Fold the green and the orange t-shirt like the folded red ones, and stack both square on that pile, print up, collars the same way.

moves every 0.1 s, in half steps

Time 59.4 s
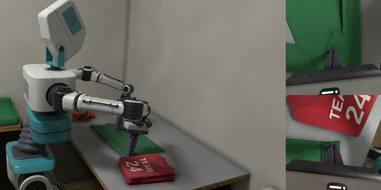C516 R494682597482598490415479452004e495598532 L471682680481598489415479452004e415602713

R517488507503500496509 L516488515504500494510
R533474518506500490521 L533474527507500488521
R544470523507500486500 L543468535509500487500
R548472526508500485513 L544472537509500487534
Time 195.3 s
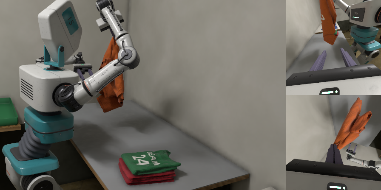C516 R465538660520563575412545485002e487550571 L415617735546536419413500451062e339597729

R506506495499518516500 L502496495
R505506496499516516500 L502498495497500499500
R505506496499516516500 L500498496497500499500
R506506495498518514500 L500498496497500499500
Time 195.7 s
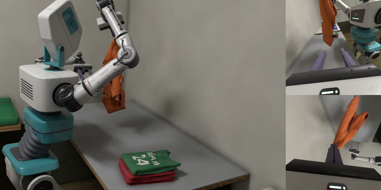C516 R466540659521566572407535495002e486550571 L416617734546535418413500451062e338597729

R504506494498516514500 L502496495
R503506496498516514500 L502496495499500498500
R505506497498516514500 L502496495499500498500
R505506496498516514500 L502498495497500499500
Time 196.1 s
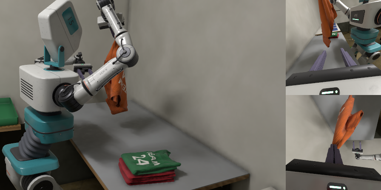C516 R467541658523570568403524508002e485548572 L416616733547533418413501451062e338597729

R503504496500514513500
R503504496500514513500e494490487 L500498496
R503504496499514512500e491484480 L500498496499500498500
R503504496499512512500 L502496495
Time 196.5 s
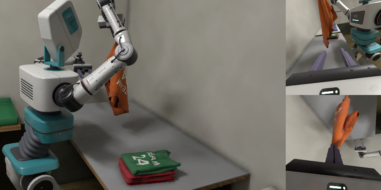C516 R468542657523572565403515518002e484546570 L416616732547532418413501451062e337597729

R504504498499512512500 L501498497497500499500
L502500499
R500500500
L499500498
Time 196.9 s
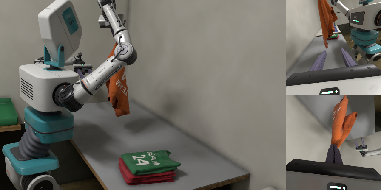C516 R468543657523574564403511522002e483546570 L416615731547531417413500451062e337597729

hold
hold
hold
hold
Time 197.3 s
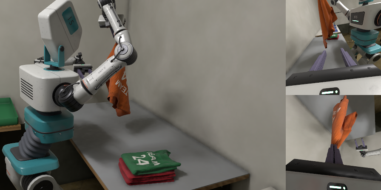C516 R468543657523574564403511522002e483546570 L416616731547531417413500451062e337597729

hold
hold
hold
hold
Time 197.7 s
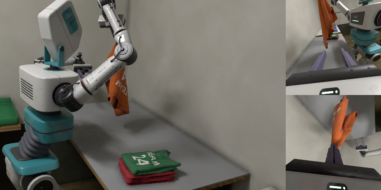C516 R468543657523574564403511522002e483546570 L416616731547531417413500451062e337597729

hold
hold
hold
hold
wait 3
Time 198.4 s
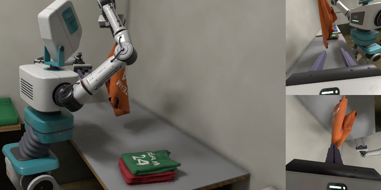C516 R468543657523574564403511522002e483546570 L416616731547531417413500451062e337597729

hold
hold
hold
hold
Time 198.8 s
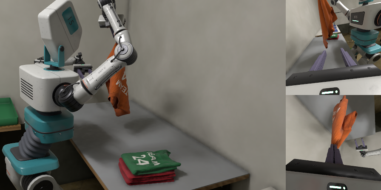C516 R468543657523574564403511522002e483546570 L416616731547531417413500451062e337597729

hold
hold
hold
L510506480496494497497
L520510459493490495500
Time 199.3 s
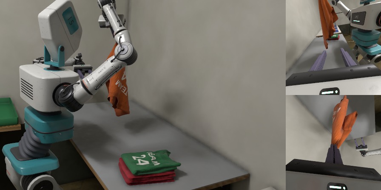C516 R468543657523574564403511522002e483546570 L418617728550529418414501448060e335598729

L526512448492486493500e448520485
L528514442492486493500e449530482
L531516439489484492500e451536481
L531516439489484492496e455534480
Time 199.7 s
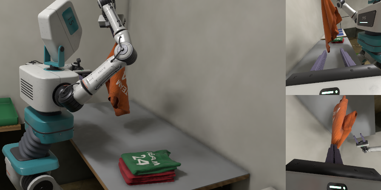C516 R468542657523574564403511522002e483546570 L424620715560521422421501439054e324604725

L531516439489484492500e458538478
L530514441491486491500e466534481
L528514442491486491500e471532481
L528514442490486494500e473528482
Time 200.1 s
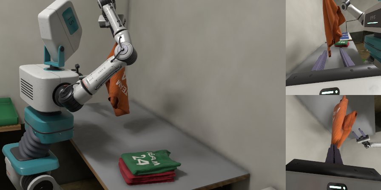C516 R468543657523574564403511522002e483546570 L431623702569511428428502431055e316611721

L526516443490486494497e478530482
L526516443491484491500e482532482
L527516445491486491500e485532483
L525514450490488494500e491532486
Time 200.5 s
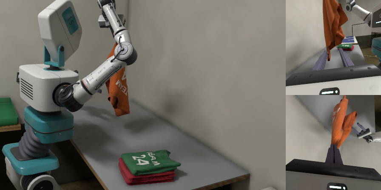C516 R468543657523574564403511522002e483546570 L436626691576504435435501424052e312618717

L519510465494490496500e495524489
L507506483e497510495
hold
hold
hold
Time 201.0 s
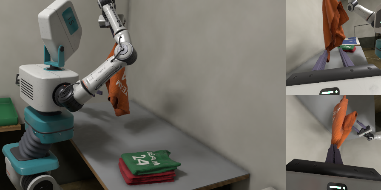C516 R468543657523574564403511522002e483546570 L439627687579501438438500421052e312621716

hold
hold
L506498490500498500496
L513498481500496500492e504522494
L517498476499494498500e505532491
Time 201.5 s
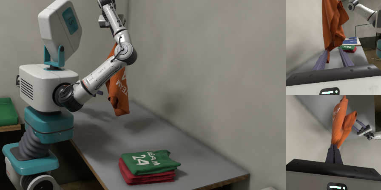C516 R468543657523574564403511522002e483546570 L440627684580500440440500420044e312623715

L519498475499492498488e505530491
L523496474500492500500e510528493
L526496475500492500497e513528494
L526498475500494500500e516526497
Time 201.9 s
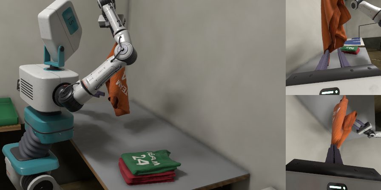C516 R468543657523574564403511522002e483546570 L446626678583500444444500417037e314629714

L525500473500494500500e519526498
L527500474
L527500474
L530500475
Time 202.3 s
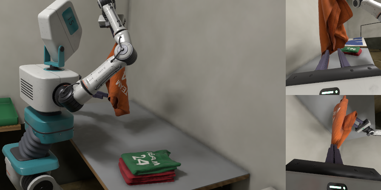C516 R468543657523574564403511522002e483546570 L452626673584500446446500416037e319634714

L531500476
L533500480
L532500483
L531500485
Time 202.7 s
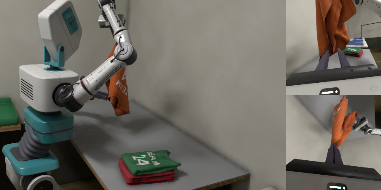C516 R468543657523574564403511522002e483546570 L459626668584500446446500416037e327636717

L531500485
L529500486
L525500488
L514502493
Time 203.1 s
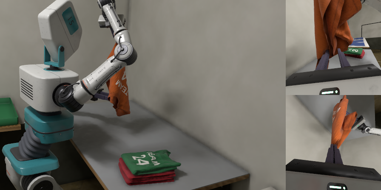C516 R468543657523574564403511522002e483546570 L465626665584500446446500416037e335637719

hold
hold
hold
hold
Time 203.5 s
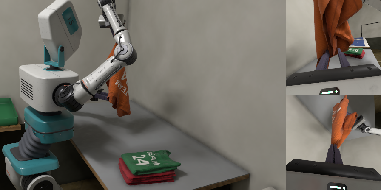C516 R468543657523574564403511522002e483546570 L465626665584500446446500416037e335637719

hold
hold
hold
hold
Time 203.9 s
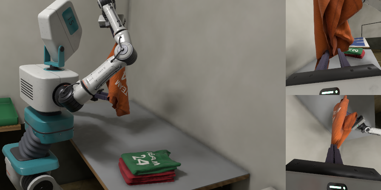C516 R468543657523574564403511522002e483546570 L465626665584500446446500416037e335637719

hold
hold
hold
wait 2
L504498498
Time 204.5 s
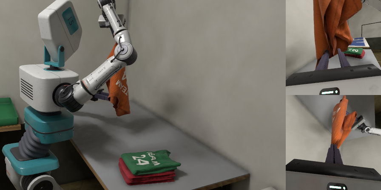C516 R468543657523574564403511522002e483546570 L465626665584500446446500416037e335637719

L507498497
L511500495e512490507
L509500496498500501500e511490508
L505500497e506496504
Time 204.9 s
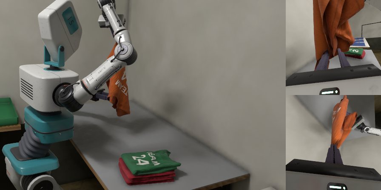C516 R468543657523574564403511522002e483546570 L467626664584500446446500416037e338635720

Le503500501
L500500500
L500500500500500500464
hold
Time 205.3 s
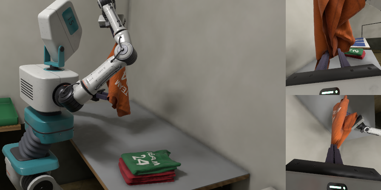C516 R468543657523574564403511522002e483546570 L467626664584500446446500416037e338635720

hold
hold
hold
hold
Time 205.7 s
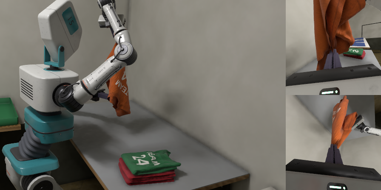C516 R468543657523574564403511522002e483546570 L467626664584500446446500416003e338635720

hold
hold
hold
hold
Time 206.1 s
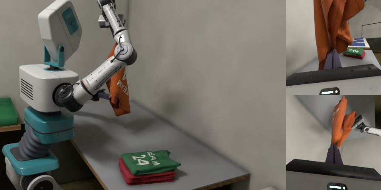C516 R468543657523574564403511522002e483546570 L467626664584500446446500416003e338635720

hold
hold
hold
hold
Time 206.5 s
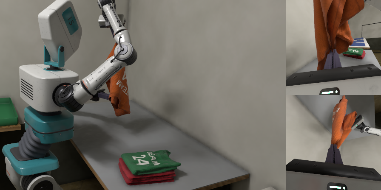C516 R468543657523574564403511522002e483546570 L467626664584500446446500416003e338635720

hold
hold
hold
hold
hold
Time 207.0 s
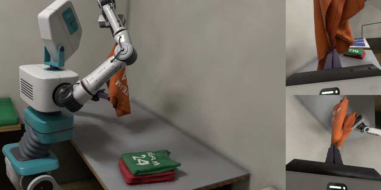C516 R468543657523574564403511522002e483546570 L467626664584500446446500416003e338635720

R505500491502498499500 L492492515505500502500
R512500483501496497500 L482484528509500505500
R515500480501496497500 L481478534511500504500
R515500480502494495500 L481476535511500504500
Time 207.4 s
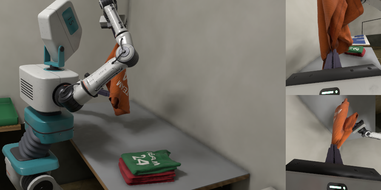C516 R471543654522572565403513519002e485548568 L464623670584505447446504416003e334630722

R515500480502494495500 L480474536511502504500
R516500479502494495500 L480470536512502506500
R516500479500494496500 L480470536512500506500
R516500479502494495500e511510472 L481468538513500505500
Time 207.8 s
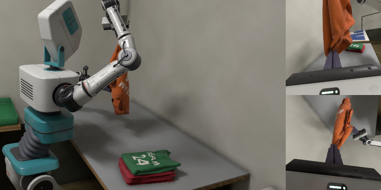C516 R474543650522571567402516515002e488550563 L460617677584513447446508416003e330622724

R516500479502494495500 L481466538513500505500
R516502479502492495500 L481466535513500505500
R516502481502492495500 L482464533513500505500
R515502484502492495500 L483460530513502505500
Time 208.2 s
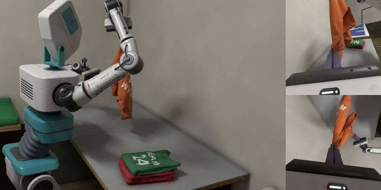C516 R478543645521569570403521509002e490553558 L455608686583522449445515418003e327615725

R513502485502492495500 L485458529516502506500
R513504485504492494500 L487458528518500505500
R513506485505492496500 L488456526517498503500
R511508486503490496500 L488454526517498503500
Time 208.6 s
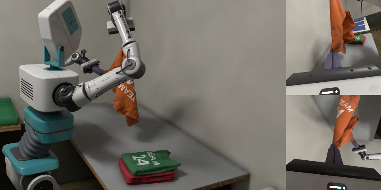C516 R481544642519566573403524504002e493558553 L452599692582531452445523420003e328610726

R509510487503490496500 L488452526517498503500
R510512489505492496500 L490452525519498502500
R510514489505492496500 L491450522520500504500
R509516487503490496500 L491450522518500505500e527470509
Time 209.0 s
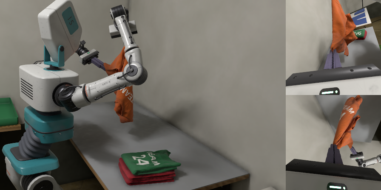C516 R482547639517563575404527499002e496563549 L450589697582539457444532423003e332606728

R510518489503490496500 L492450521517498503500
R509520491505492496500 L492448520517498503500
R507520492505492496500 L493448519517498503500
R507520492503492496500 L494448516516498501500
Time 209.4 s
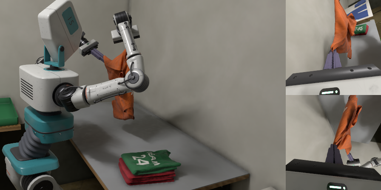C516 R485551637513560579405530493002e498569544 L448577702581547464444540427003e339599729

R505522493503492496500 L495448513514498502500
R504520494503492496500 L497450512514498502500
R505520493503492496500 L499452512515500504500
R505520496503492496500 L499452512514500502500
